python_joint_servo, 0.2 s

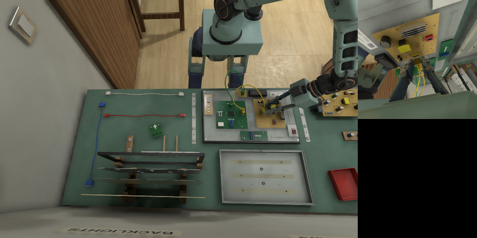R joints -39 43 13 106 -38 66 165, 364 194 81, 6 -59 -80, 100 4 5, 23. Torso joints 347. Base. Camera 732 -149 880, -36 -7 -93, -4 100 -5
arm.servo_j([-0.672, 0.748, 0.224, 1.856, -0.661, 1.146, 2.883])
arm.gripper.move(0.023)
torso.move(0.347)
base.move(0.000, 0.000, 0.000)

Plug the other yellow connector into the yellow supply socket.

arm.servo_j([-0.695, 0.743, 0.206, 1.871, -0.670, 1.126, 2.906])
arm.gripper.move(0.014)
